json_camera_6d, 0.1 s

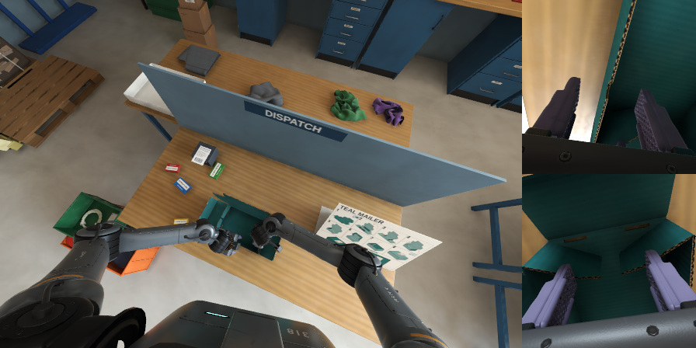R 3 315 874, 0 37 93, -41 85 -33, 74. L -125 343 853, 16 41 90, 37 -87 33, 60. Base. Head 10 69. Camera 1814, 0 -36 -93
{"right": {"position": [0.003, 0.315, 0.874], "rotation": [0.913, 0.378, -0.152, -0.408, 0.851, -0.332], "gripper": 0.074}, "left": {"position": [-0.125, 0.343, 0.853], "rotation": [-0.916, -0.275, 0.291, 0.366, -0.870, 0.331], "gripper": 0.060}, "base": [0.000, 0.000, 0.000], "head": [0.176, 1.201]}

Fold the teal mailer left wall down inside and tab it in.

{"right": {"position": [0.002, 0.318, 0.879], "rotation": [0.912, 0.380, -0.151, -0.409, 0.849, -0.333], "gripper": 0.074}, "left": {"position": [-0.168, 0.306, 0.826], "rotation": [-0.975, -0.085, 0.205, 0.148, -0.939, 0.312], "gripper": 0.060}, "base": [0.000, 0.000, 0.000], "head": [0.176, 1.201]}
